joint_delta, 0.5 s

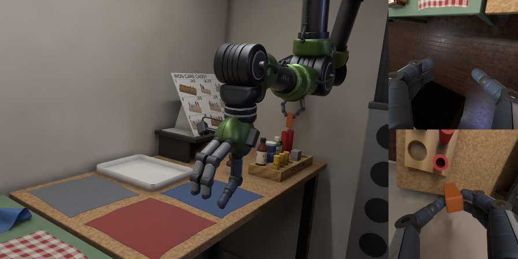R joints 43 12 89 -30 -112 -72, 380 -546 1018, 15 6 -99, 93 34 16, 22, tips 0 -19 145, 12 19 146, -12 20 146. L joints 88 -16 115 0 -107 0, 94 552 1003, 2 52 -86, -3 -85 -52, 60, tips 0 39 145, 12 -38 146, -12 -38 146. Torso joints 845. Base. Camera -210 1039 1226, 58 -79 -19, -80 -60 6

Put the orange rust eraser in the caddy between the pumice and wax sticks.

R461381661477539327485t500511496i500493498m500492498 L499500500500500501501t500500500i500500500m500500500
